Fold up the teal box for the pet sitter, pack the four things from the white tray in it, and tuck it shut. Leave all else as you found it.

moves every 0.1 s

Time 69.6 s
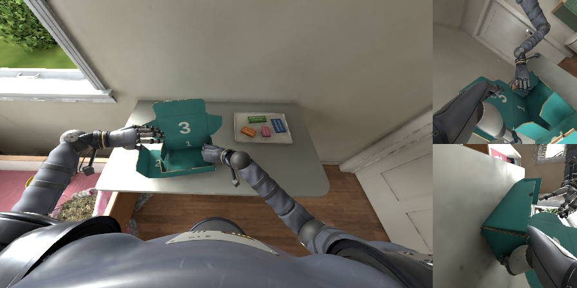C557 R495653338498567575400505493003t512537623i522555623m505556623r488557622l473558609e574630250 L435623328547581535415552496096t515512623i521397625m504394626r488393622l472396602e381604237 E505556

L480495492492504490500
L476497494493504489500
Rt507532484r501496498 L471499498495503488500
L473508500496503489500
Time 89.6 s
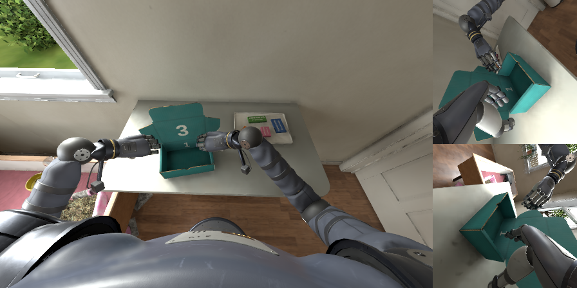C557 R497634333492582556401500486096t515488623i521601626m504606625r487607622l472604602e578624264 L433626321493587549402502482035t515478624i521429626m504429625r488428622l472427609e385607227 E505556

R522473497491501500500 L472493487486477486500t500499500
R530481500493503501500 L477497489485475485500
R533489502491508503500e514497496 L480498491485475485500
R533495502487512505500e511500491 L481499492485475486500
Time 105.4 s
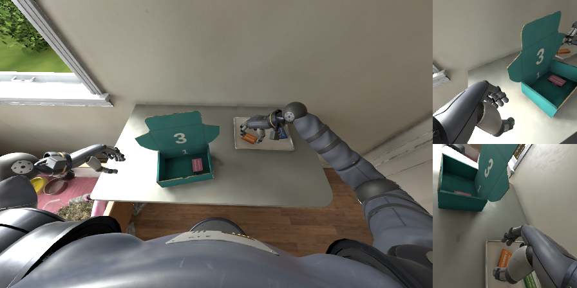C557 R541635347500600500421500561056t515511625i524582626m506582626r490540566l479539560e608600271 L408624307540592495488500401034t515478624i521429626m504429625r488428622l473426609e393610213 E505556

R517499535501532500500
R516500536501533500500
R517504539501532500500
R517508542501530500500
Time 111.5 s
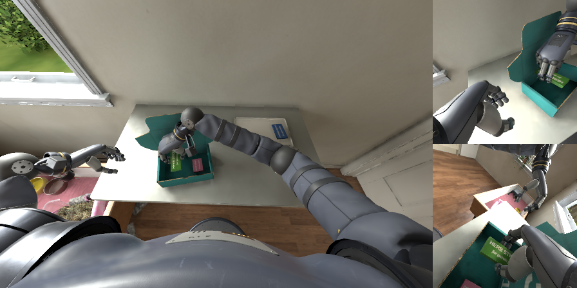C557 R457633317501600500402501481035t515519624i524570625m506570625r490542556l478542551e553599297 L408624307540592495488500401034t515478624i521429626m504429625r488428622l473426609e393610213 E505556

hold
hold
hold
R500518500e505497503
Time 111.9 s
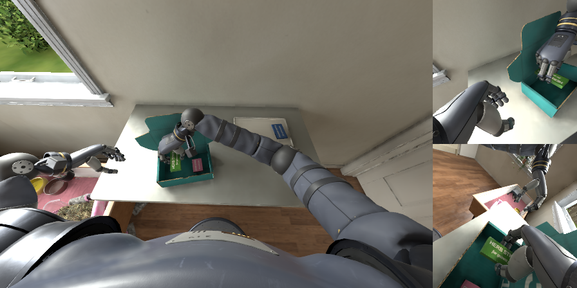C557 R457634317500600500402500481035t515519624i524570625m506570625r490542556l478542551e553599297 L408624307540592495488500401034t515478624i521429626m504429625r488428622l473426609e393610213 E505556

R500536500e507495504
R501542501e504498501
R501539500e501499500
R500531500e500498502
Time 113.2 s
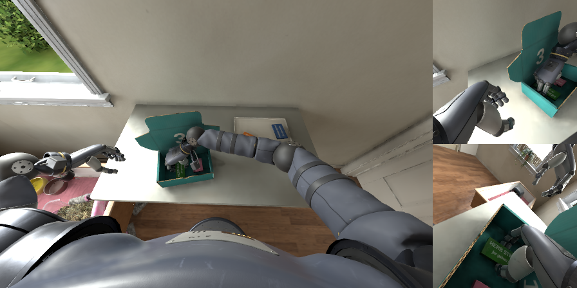C557 R457655317500600500402500482037t513518624i524570626m506570626r490543556l478542551e555597299 L408624307540592495488500401034t515478624i521429626m504429625r488428622l473426609e393610213 E505556

Rt500498500i500502500m500502500
Rt500497500i500503500m500503500
Rt500496500i500504500m500504500
Rt501490500i500513500m500513500r500498503l501498504
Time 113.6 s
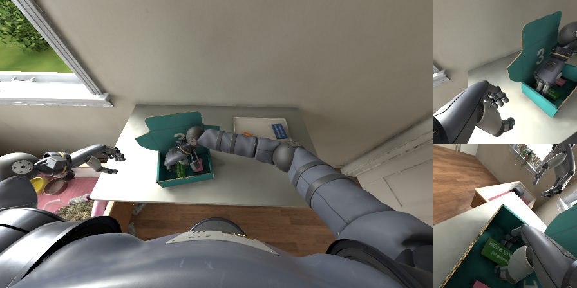C557 R457655317500600500402500482043t513515624i524573626m506574626r490543556l478542551e555597299 L408624307540592495488500401034t515478624i521429626m504429625r488428622l473426609e393610213 E505556

Rt501486500i500518500m500518500r500499503l500499503
Rt501490500r500498506l501498506
Rr500499504l500499503
Rl500500503
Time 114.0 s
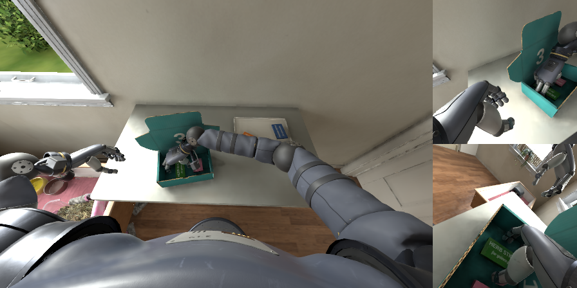C557 R457655317500600500402500482074t514502624i524591626m506591626r490541562l478540557e555597299 L408624307540592495488500401034t515478624i521429626m504429625r488428622l473426609e393610213 E505556

Rr500500502l500500502
Rr500500502
Rr500500502
R501496500r500500502l501500501
R502482499
R505466499
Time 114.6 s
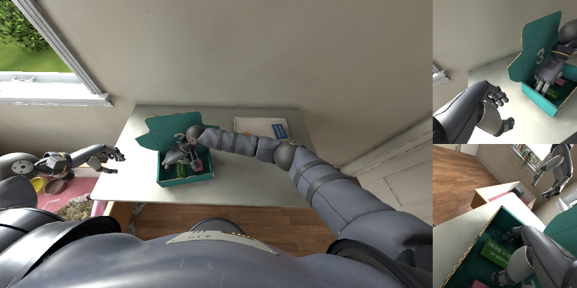C557 R458652317500600500402500482074t514502624i524591626m506591626r490541565l479540559e556596300 L408624307540592495488500401034t515478624i521429626m504429625r488428622l473426609e393610213 E505556

R512456499r500499501l500499501
R521454500
R532460502
R542469503e540484502
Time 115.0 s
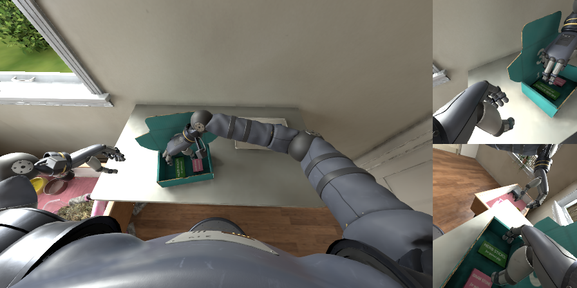C557 R467633317500600501402500482074t514502624i524591626m506591626r490540566l478539560e566588303 L408624307540591495488500401034t515478624i521429626m504429625r488428622l473426609e393610213 E505556

R549481505e545487497
R552491507
R553499507499501500500
R553502507
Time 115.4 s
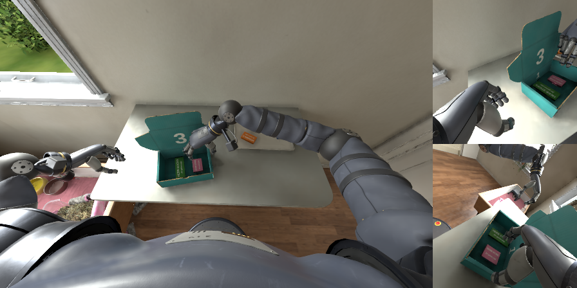C557 R489628320499600500402499482074t514502624i524591626m506591626r490540566l478539560e586584299 L408624307540591495488500401034t515478624i521429626m504429625r488428622l473426609e393610213 E505556

R553504509500502499500
R553505512500503499500
R552507514499504500500
R551508517499505500500e531494479
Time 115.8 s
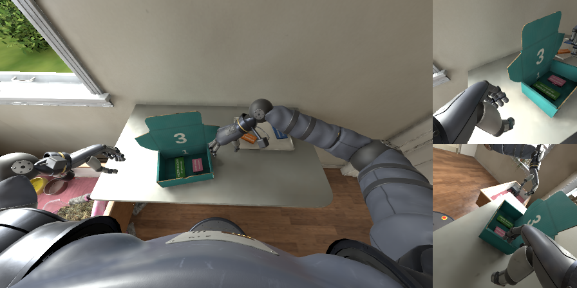C557 R512630324499600500401499487074t514502624i524591626m506591626r490540566l478539560e603584290 L408624307540591495488500401034t515478624i521429626m504429625r488428622l473426609e393610213 E505556

R548509521500508500500
R545510527500512500500
R541509533500518500500
R535507537500524500500
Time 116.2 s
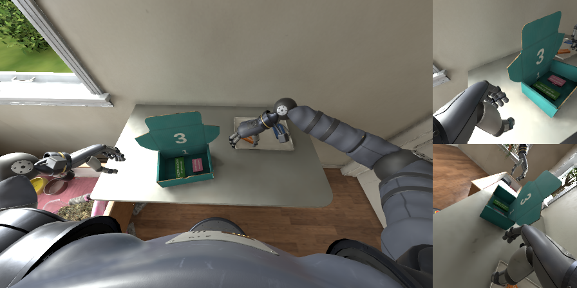C557 R530633334499600500400499501074t514502624i524591626m506591626r490540566l478539560e613582282 L408624307540592495488500401034t515478624i521429626m504429625r488428622l473426609e393610213 E505556

R525503538500527500500
R516503537501528500500
R510509535501524500500
R508518532501519500500e491504507
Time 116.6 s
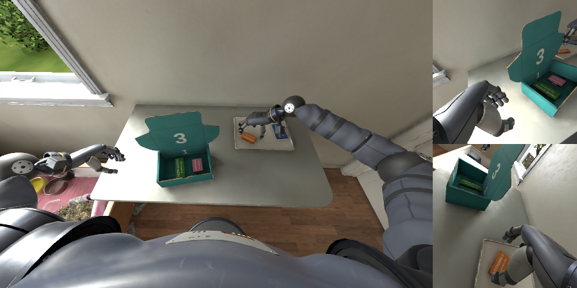C557 R541636352499600500410499544074t514502624i524591626m506591626r490540566l478539560e613583282 L408624307540592495488500401034t515478624i521429626m504429625r488428622l473426609e393610213 E505556

R507523526501512500500e490506507
R505522519500506500500
R502514509500503500500
hold
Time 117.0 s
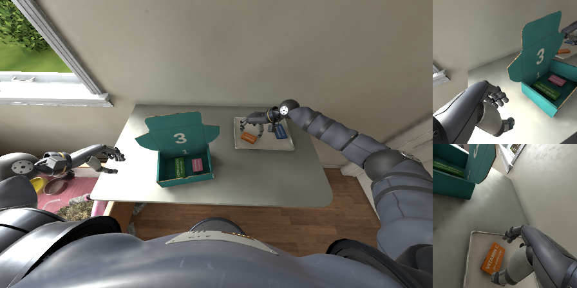C557 R544645360498600500416499554074t514502624i524591626m506591626r490540566l478539560e609585284 L408624307540592495488500401034t515478624i521429626m504429625r488428622l473426609e393610213 E505556

hold
R500499500
hold
R500502500t501495500i500505500m500505500
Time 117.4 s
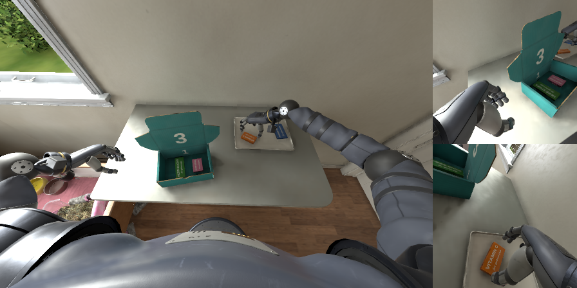C557 R544645361499600501416498555074t514502624i524591626m506591626r490540566l478539560e609585284 L408624307540592495488500401034t515478624i521429626m504429625r488428622l473426609e393610213 E505556

R500511499t501492500i500508500m500508500
R499520499
R499521500t500497500
R500517500
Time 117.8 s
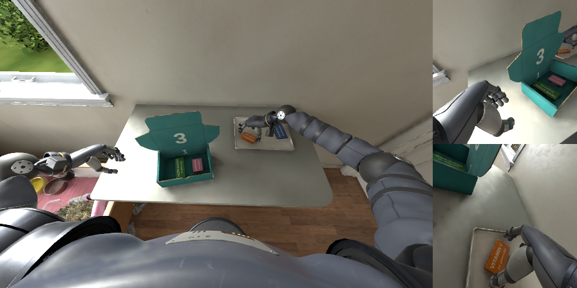C557 R543652361498600501416498555089t515494624i524599626m506599626r490540566l478539560e607588284 L408624307540592495488500401034t515478624i521429626m504429625r488428622l473426609e393610213 E505556

R500512500
R500507500
R500503500
hold
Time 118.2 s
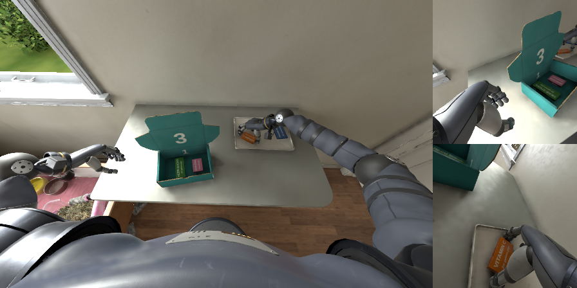C557 R544655361499600501416498555089t515494625i524599626m506599626r490540566l478539560e606590283 L408624307540592495488500401034t515478624i521429626m504429625r488428622l473426609e393610213 E505556

hold
Rt500504500i500497500m500497500
Rt500505500i500496500m500496500
Ri500496500
Rt500504500i500496500m500496500
Rt500504500i500496500m500496500
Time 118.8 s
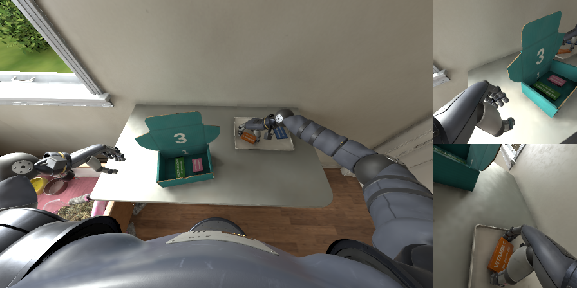C557 R543655361499600501416498555079t515500625i524594626m506595626r490540566l478539560e606590283 L408624307540592495488500401034t515478624i521429626m504429625r488428622l473426609e393610213 E505556

Rt500504500i500496500m500496500
Rt500504500i500496500m500495500
Rt500504500i500496500m500496500
Rt500499500i500501500m500495500
Rt500504500i500499500m500499499
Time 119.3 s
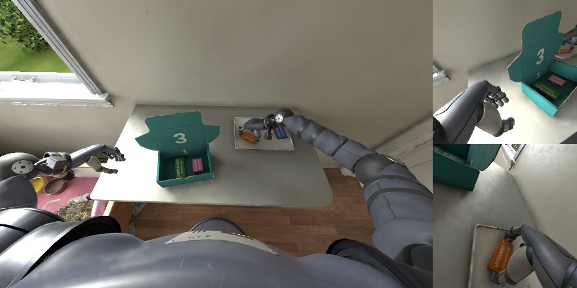C557 R543655361499600501416498555072t515502624i524590626m506590626r490540566l478539560e606590283 L408624307540592495488500401034t515478624i521429626m504429625r488428622l473426609e393610213 E505556

Rt500512500i500496500m500496499r500501498l501501498
Rt500520500i499492500m500494499r500500497
R500498500m500492499r500500497l501501497
R500488499500499500500t501519499i499490500m500490499r500500497
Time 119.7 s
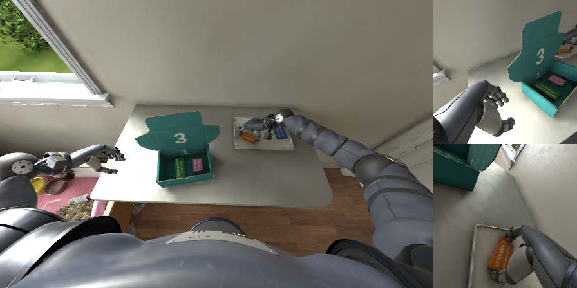C557 R543655361499600501416498555069t515505625i524590625m506590625r490540564l479539558e606590284 L408624307540592495488500401034t515478624i521429626m504429625r488428622l473426609e393610213 E505556

R499476496500496500500r500500497l501500498
R497465488500490500500t501517499r500500497l500500498
R494461477500484500500r500500497l500500498e513482499
R489469465500477499500
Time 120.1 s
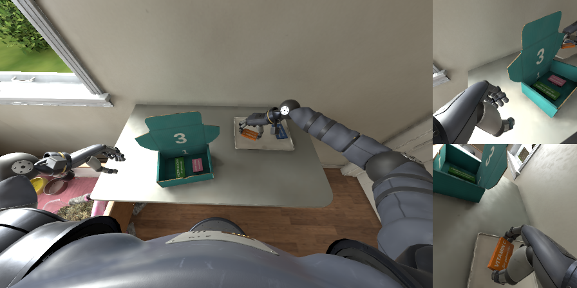C557 R542641355499600501409498542069t515505624i523589625m506589625r490540560l479540555e611584283 L408624307540592495488500401034t515478624i521429626m504429625r488428622l473426609e393610213 E505556

R485481455499473499500t501518499r500501497l500501498
R478487453499473500500
R470489456499475500500
R463489461499480499500r500501498l500501498
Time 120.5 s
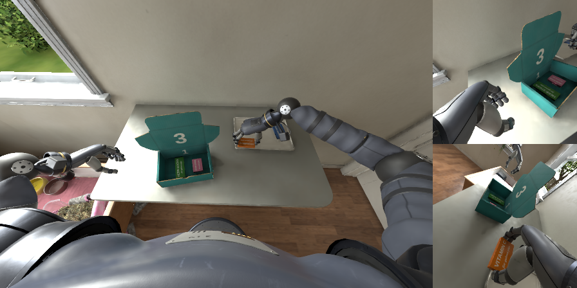C557 R534635338499600501400499509069t515505624i523589625m506589625r490541558l478541553e612583282 L408624307540592495488500401034t515478624i521429626m504429625r488428622l473426609e393610213 E505556

R457489468499485500500e485498516
R453490474499489500500e479499520
R450492479500492500500r499502499
R448494484500495500500
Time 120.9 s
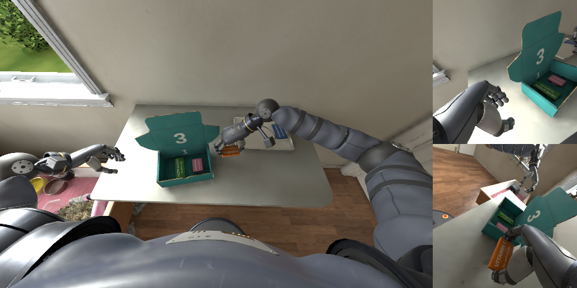C557 R512630324500600500401500486069t515505624i523589625m506589625r490542556l478542551e603583290 L408624307540592495488500401034t515478624i521429626m504429625r488428622l473426609e393610213 E505556

R447495487499497500500
R447496489500498500500
R446497491500498501500
R446498493500499501500
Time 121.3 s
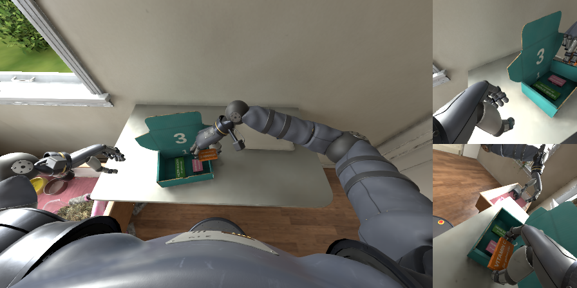C557 R488628319500600500402500482069t515505624i523589625m506589625r490543556l478542551e585585299 L408624307540592495488500401034t515478624i521429626m504429625r488428622l473426609e393610213 E505556

R446500493e454500515
R447503494
R450506496
R460510498
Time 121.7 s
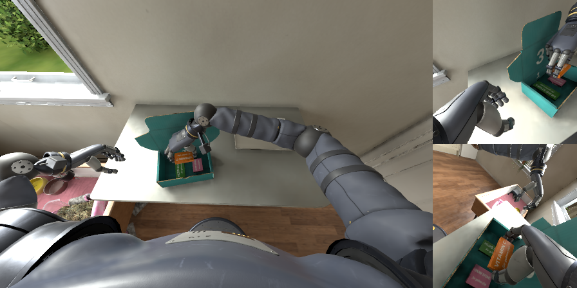C557 R468629317500600499402500482069t515505624i523589625m506589625r490543556l478542551e565586305 L408624307540592495488500401034t515478624i521429626m504429625r488428622l473426609e393610213 E505556

R472512500
R487508501
R497502500
hold
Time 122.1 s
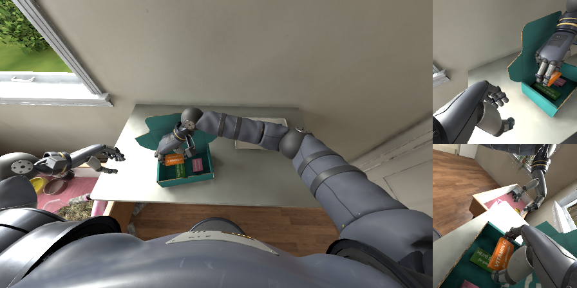C557 R457633317500600500402500482069t515505624i523589625m506589625r490543556l478542551e557587304 L408624307540592495488500401034t515478624i521429626m504429625r488428622l473426609e393610213 E505556

hold
R501516500500499500500
R500532500
R500537500
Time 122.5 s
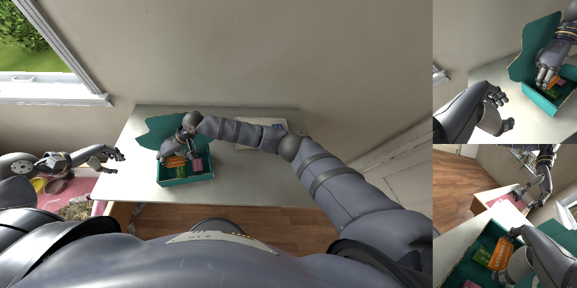C557 R458638317500600500402500481069t515505624i523589625m506589625r490543556l478542551e556591303 L408624307540592495488500401034t515478624i521429626m504429625r488428622l473426609e393610213 E505556

R501532500
R501525500e498508495
R500517500
R500509500
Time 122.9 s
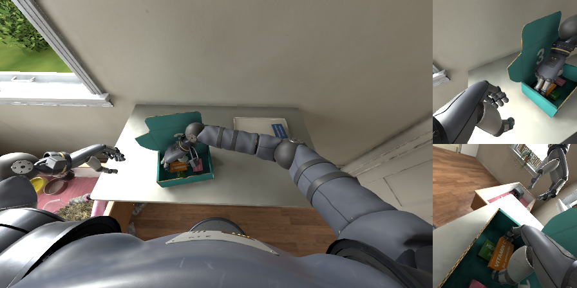C557 R457651317500600500402500481069t515505624i523589625m506589625r490543556l478542551e555595300 L408624307540592495488500401034t515478624i521429626m504429625r488428622l473426609e393610213 E505556

hold
hold
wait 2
Rt501513500i500493500m500493500
Rt500504500i500498500m500498500
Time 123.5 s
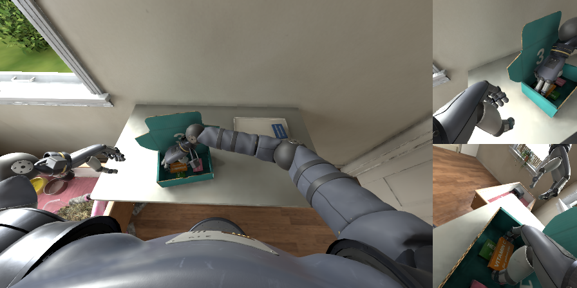C557 R457652317500600500402500481069t515505624i524589625m506589625r490543556l478542551e555595300 L408624307540592495488500401034t515478624i521429626m504429625r488428622l473426609e393610213 E505556

R500499500t500499500i500501500m500501500
Rt500498500i500502500m500502500
Rt500497500i500503500m500503500
Rt500497500i500504500m500504500
Ri500503500m500503500
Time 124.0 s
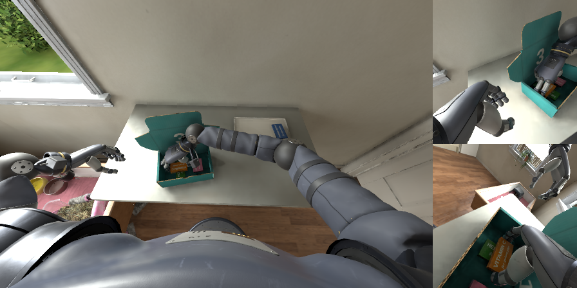C557 R457652317500600500402500481077t515501624i524593625m506593625r490543556l478542551e555595300 L408624307540592495488500401034t515478624i521429626m504429625r488428622l473426609e393610213 E505556

Ri500501500m500501500r500498504l501498502
Rl501498505
Rr500498507l500499504
R501496500r500500504l500499503
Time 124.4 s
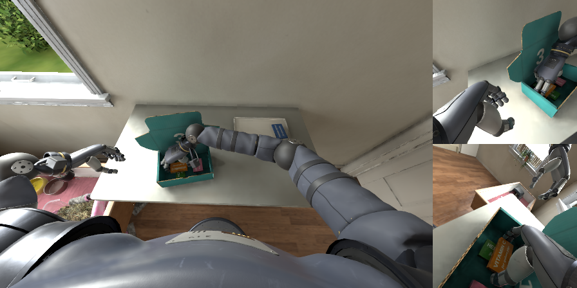C557 R457652317500600500402500481079t515500624i524594625m506594625r490541560l478540555e555595300 L408624307540592495488500401034t515478624i521429626m504429625r488428622l473426609e393610213 E505556

R502482499r500500502l500500502
R506467499r500500502
R515459499r500500502l501500502
R524458500500501500500r500500502
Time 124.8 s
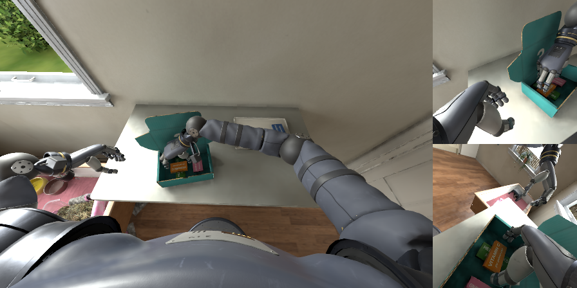C557 R461640317500600500402500481079t515500624i524594625m506594625r490541564l478539557e560591303 L408624307540591495488500401034t515478624i521429626m504429625r488428622l473426609e393610213 E505556

R536465503r500500502l501500502
R545475505500501500500e542486500
R550486506500502500500e546490494
R552494506499502500500r500499501l500500501e546494489
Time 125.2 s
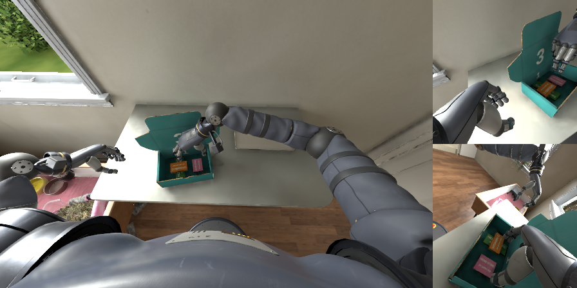C557 R476628318500600501401500483079t515500624i524594625m506594625r490541565l479539559e578585302 L408624307540591495488500401034t515478624i521429626m504429625r488428622l473426609e393610213 E505556

R553500507499503499500
R552503508500505499500
R552505510500508500500
R552505512499512500500
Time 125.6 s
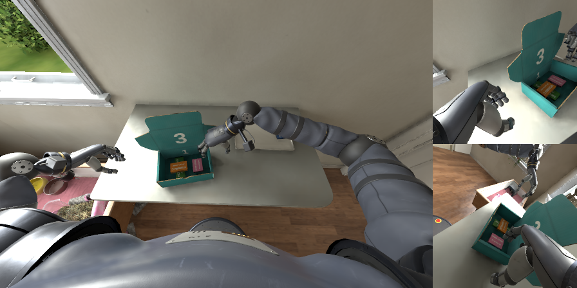C557 R502629322500600501400500492079t515500624i524594625m506594625r490540566l479539560e598584294 L408624307540591495488500401034t515478624i521429626m504429625r488428622l473426609e393610213 E505556

R551506514499518500500
R548508516500523500500
R540508518501527499500
R533507518500530499500
